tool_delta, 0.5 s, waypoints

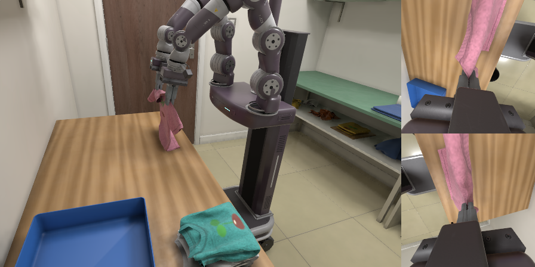R -172 313 1052, -17 98 -9, -91 -19 -36, 3. L -102 313 870, -19 98 -6, 91 20 35, 6. Base. Camera 1326, 2 45 89, 100 -5 0

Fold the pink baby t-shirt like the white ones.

R499539552506500500500 L500461552495500500499 B500500500
